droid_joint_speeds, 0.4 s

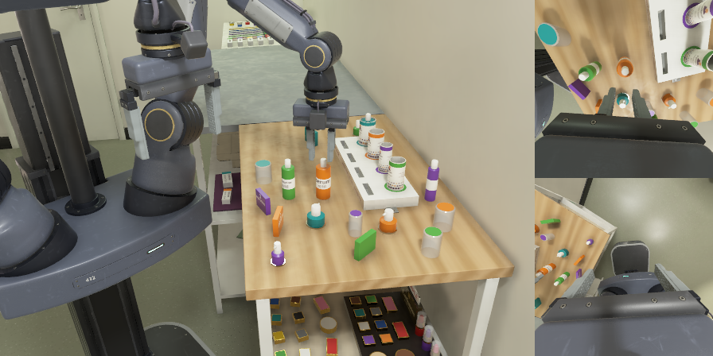R joints -48 30 1 74 -13 92 50, 373 56 310, 0 0 -100, 0 -100 0, 110. L joints 32 0 -1 114 -20 57 101, 301 423 128, 0 0 -100, 83 56 0, 30. Torso joints 503. Base. Camera 925 -224 564, -69 54 -48, 64 76 -5

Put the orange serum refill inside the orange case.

[0.00, 0.00, 0.00, 0.00, 0.00, 0.00, 0.00, 0.00, 0.03, 0.00, -0.03, -0.01, 0.01, -0.01, -0.07, 0.73, 0.000, 0.000, 0.000, 0.000]
